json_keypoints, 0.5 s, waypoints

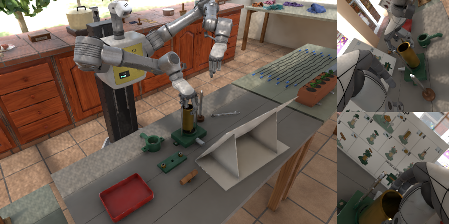R 647 -13 169, 0 0 -100, 100 -2 0, 51, tips 13 16 134, 26 83 135, 6 83 135, -11 45 61. L 603 205 265, 0 0 -100, -49 87 0, 17, tips 15 -28 134, 17 -74 136, 7 -47 80, -11 -43 71. Base. Camera 1269 -652 765, -63 53 -57, 65 76 -3
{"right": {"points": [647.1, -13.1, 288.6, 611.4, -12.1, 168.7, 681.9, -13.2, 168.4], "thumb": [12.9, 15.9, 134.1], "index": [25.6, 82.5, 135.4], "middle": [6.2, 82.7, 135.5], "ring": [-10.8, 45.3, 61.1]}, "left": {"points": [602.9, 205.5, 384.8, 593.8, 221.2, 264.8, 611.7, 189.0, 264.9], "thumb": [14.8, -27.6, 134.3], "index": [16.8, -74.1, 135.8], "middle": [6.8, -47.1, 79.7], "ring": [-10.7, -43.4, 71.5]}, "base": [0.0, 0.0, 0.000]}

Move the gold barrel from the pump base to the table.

{"right": {"points": [566.6, -40.4, 334.4, 538.1, -39.7, 214.6, 594.1, -40.5, 214.3], "thumb": [14.9, 52.0, 124.1], "index": [23.6, 63.0, 131.4], "middle": [5.9, 64.5, 130.1], "ring": [-10.8, 46.3, 60.2]}, "left": {"points": [602.0, 205.6, 385.1, 593.1, 221.0, 265.0, 610.8, 189.3, 265.2], "thumb": [15.2, -27.2, 133.9], "index": [16.7, -73.9, 135.8], "middle": [6.6, -46.5, 79.7], "ring": [-10.6, -43.3, 71.1]}}
